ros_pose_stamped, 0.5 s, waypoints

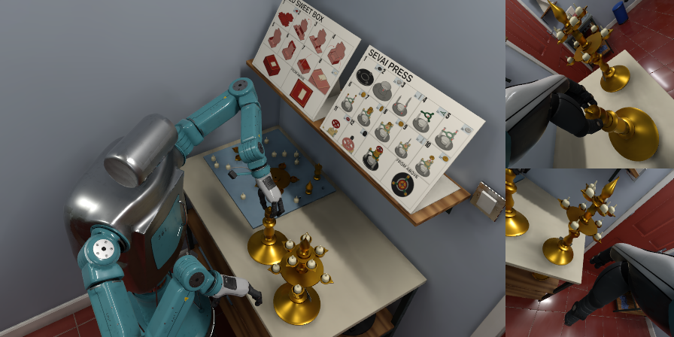R 461 -194 248, 0 0 -100, 90 43 0, 96, tips 15 -12 123, 21 106 124, 4 106 125. L 447 170 221, -1 1 -100, -88 47 1, 25, tips 16 -28 124, 24 -67 126, 6 -68 125. Base. Camera 697 -719 1347, -23 67 -71, 95 32 -1
right_pose: {position: {x: 0.4613, y: -0.1940, z: 0.2481}, orientation: {x: -0.533, y: -0.846, z: 0.001, w: 0.000}}
right_gripper: {position: 0.0960}
right_thumb: {thumb_x: 0.0150, thumb_y: -0.0120, thumb_z: 0.1231}
right_index: {index_x: 0.0212, index_y: 0.1056, index_z: 0.1242}
right_middle: {middle_x: 0.0041, middle_y: 0.1063, middle_z: 0.1253}
left_pose: {position: {x: 0.4473, y: 0.1699, z: 0.2212}, orientation: {x: 0.514, y: -0.858, z: -0.006, w: 0.001}}
left_gripper: {position: 0.0252}
left_thumb: {thumb_x: 0.0161, thumb_y: -0.0275, thumb_z: 0.1239}
left_index: {index_x: 0.0242, index_y: -0.0672, index_z: 0.1255}
left_middle: {middle_x: 0.0058, middle_y: -0.0683, middle_z: 0.1249}
base: {forward: 0.0000, left: 0.0000, turn_left: 0.000}

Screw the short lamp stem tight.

right_pose: {position: {x: 0.4615, y: -0.1942, z: 0.2480}, orientation: {x: -0.533, y: -0.846, z: 0.002, w: 0.000}}
left_pose: {position: {x: 0.4492, y: 0.1699, z: 0.2220}, orientation: {x: 0.104, y: -0.995, z: 0.000, w: 0.000}}
left_gripper: {position: 0.0107}
left_thumb: {thumb_x: 0.0176, thumb_y: -0.0534, thumb_z: 0.1151}
left_index: {index_x: 0.0219, index_y: -0.0533, index_z: 0.1217}
left_middle: {middle_x: 0.0058, middle_y: -0.0553, middle_z: 0.1199}
base: {forward: 0.0001, left: 0.0000, turn_left: 0.000}
